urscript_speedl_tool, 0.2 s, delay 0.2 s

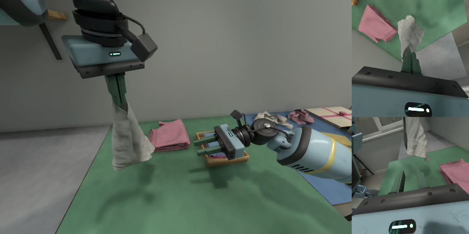R 77 304 265, -97 23 -12, -12 1 99, 30. L -133 120 251, -17 97 18, -72 0 -69, 2. Base. Head -6 34. Camera 502, 0 56 83, 100 0 0

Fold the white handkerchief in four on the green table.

speedl(in_tool([-0.005, -0.001, 0.016, 0.00, 0.00, 0.00]), a=5) # right
rq_move(185) # right
speedl(in_tool([0.000, 0.000, 0.000, 0.00, 0.00, 0.00]), a=5) # left
rq_move(255) # left
set_base([0.000, 0.000, 0.00])
set_head([0.00, 0.00])
